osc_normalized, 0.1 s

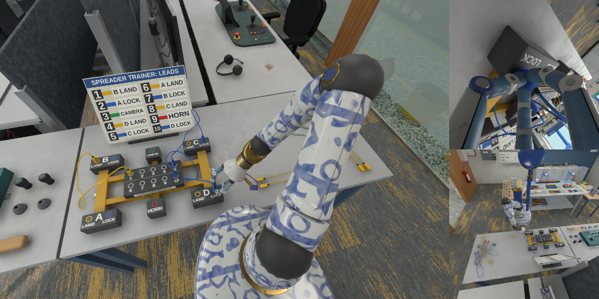R 341 85 867, -11 64 -76, -14 75 65, 4, tips 0 -5 144, 11 7 145, -11 7 145. Base. Camera 10 134 1583, 56 -13 -81, -23 -97 0

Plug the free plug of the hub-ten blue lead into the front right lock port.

[0.001, 0.000, -0.007, 0.000, 0.000, 0.000, 0.93, 0.000, 0.000, 0.000, 0.000, 0.000, 0.000, 0.000, 0.000, 0.000, 0.000, 0.000, 0.000]
